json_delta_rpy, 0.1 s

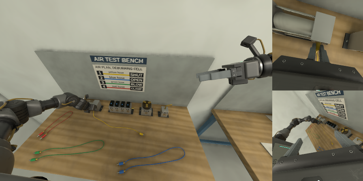R 455 -203 547, 21 88 -44, 82 -40 -41, 110. L 602 448 54, 44 1 -90, 1 -100 0, 13. Base. Camera 133 10 737, 75 8 -66, 11 -99 0

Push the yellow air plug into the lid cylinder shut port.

{"left": {"position": {"x": 0.1, "y": 0.5, "z": 0.0}, "rotation": {"roll": -0.2, "pitch": 0.1, "yaw": -0.1}, "grip": 0.00}}
